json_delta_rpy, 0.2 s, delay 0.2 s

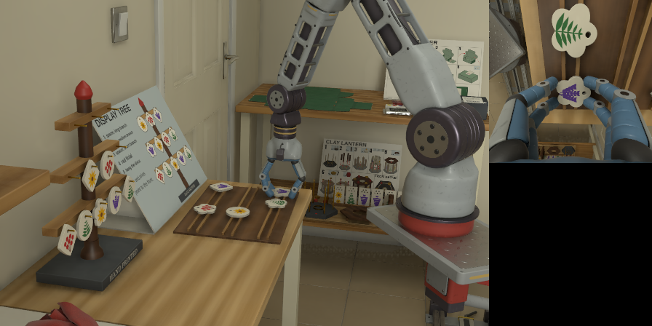R 485 -396 22, 0 -1 -100, 87 -49 1, 38, tips 19 -26 147, 18 28 147, -18 28 147, -18 -27 147. Base. Camera 1152 1109 614, -33 -89 -30, -94 34 2

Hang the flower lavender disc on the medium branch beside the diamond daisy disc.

{"arm": {"grip": 0.16, "thumb": {"thumb_x": 0.0, "thumb_y": 5.6, "thumb_z": -1.0}, "index": {"index_x": 0.0, "index_y": -6.8, "index_z": -1.8}, "middle": {"middle_x": 0.0, "middle_y": -7.3, "middle_z": -2.0}, "ring": {"ring_x": 0.0, "ring_y": 7.6, "ring_z": -2.0}}}
